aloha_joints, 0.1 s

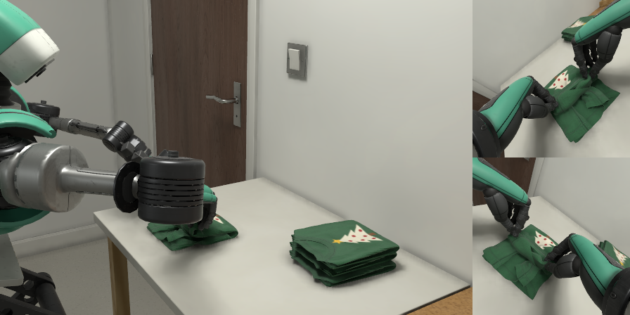R joints 108 56 -110 132 41 -51 82, 466 -56 59, 6 22 -97, 95 29 13, 0, tips 14 40 125, 22 52 126, 4 52 126, -13 47 122, -28 49 110. L joints 74 58 -75 132 40 -61 66, 467 63 55, 6 -22 -97, -95 28 -12, 0, tips 13 -48 123, 21 -48 125, 3 -56 127, -13 -47 122, -28 -49 110. Torso joints 185. Base. Camera -26 -1136 593, 47 83 -30, 87 -49 1
[1.294, 1.006, -1.315, 2.299, 0.700, -1.061, 1.160, 0.00, 0.013, -0.048, 0.123, 0.021, -0.048, 0.125, 0.003, -0.056, 0.127, -0.013, -0.047, 0.122, -0.028, -0.049, 0.110, 1.888, 0.969, -1.912, 2.299, 0.721, -0.886, 1.438, 0.00, 0.014, 0.040, 0.125, 0.022, 0.052, 0.126, 0.004, 0.052, 0.126, -0.013, 0.047, 0.122, -0.028, 0.049, 0.110, 0.185, 0.000, 0.000, 0.000]

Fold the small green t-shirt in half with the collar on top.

[1.284, 1.003, -1.320, 2.301, 0.684, -1.060, 1.167, 0.00, 0.020, -0.078, 0.106, 0.019, -0.031, 0.116, 0.005, -0.044, 0.121, -0.013, -0.048, 0.122, -0.028, -0.050, 0.110, 1.876, 0.975, -1.916, 2.310, 0.700, -0.889, 1.448, 0.00, 0.020, 0.077, 0.106, 0.019, 0.029, 0.115, 0.005, 0.041, 0.120, -0.013, 0.047, 0.122, -0.028, 0.049, 0.110, 0.185, 0.000, 0.000, 0.000]
